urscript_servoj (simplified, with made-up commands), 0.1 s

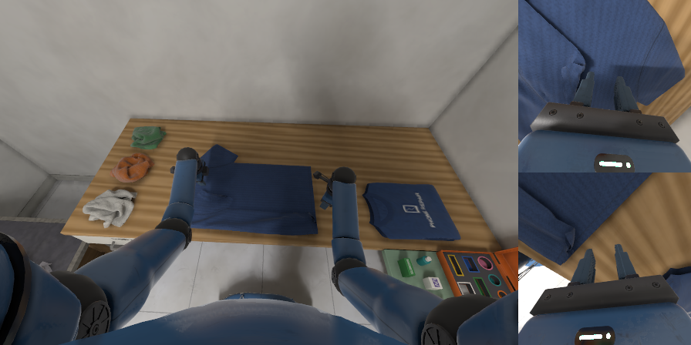R joints 7 14 82 1 -91 116, 543 -266 878, 8 0 -100, 84 -54 7, 37. L joints 9 27 61 2 -76 -99, 639 296 877, 22 0 -98, 98 0 22, 38. Torso joints 783. Base. Head 3 54. Camera 104 4 1698, 58 3 -81, 5 -100 0
right: servoj([0.1148, 0.2523, 1.4236, 0.0129, -1.5916, 2.0279])
right: rq_move(154)
left: servoj([0.1549, 0.4779, 1.0643, 0.0320, -1.3259, -1.7249])
left: rq_move(153)
set_torso([0.783])
set_base([0.000, 0.000, 0.0000])
set_head([0.0510, 0.9503])

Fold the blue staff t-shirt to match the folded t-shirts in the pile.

right: servoj([0.1366, 0.2573, 1.4823, 0.0129, -1.6378, 1.8752])
left: servoj([0.1694, 0.4291, 1.1982, 0.0443, -1.3342, -1.7394])
set_base([0.000, 0.000, -0.0001])
set_head([0.0495, 0.9500])
